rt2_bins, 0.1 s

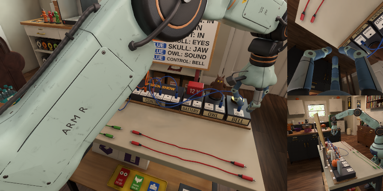R 483 -389 162, 6 -10 -99, 99 13 5, 22, tips 0 -19 147, 16 10 147, -17 10 146. Base. Camera -41 -224 491, 77 30 -56, 36 -93 0

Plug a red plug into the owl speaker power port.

0 120 130 127 120 137 144 215 128 128 128 128 128 128 128 128 128 128 128 128
